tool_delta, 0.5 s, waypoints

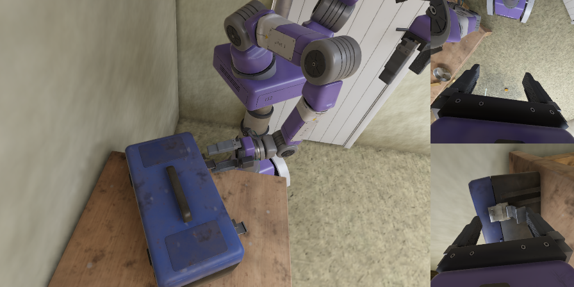R 50 659 478, -96 18 -21, 16 98 7, 94. L 452 330 510, 0 100 0, 89 0 45, 94. Camera 775, 7 77 63, 100 -8 0

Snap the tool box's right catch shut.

R505465503466500494492 L500500500
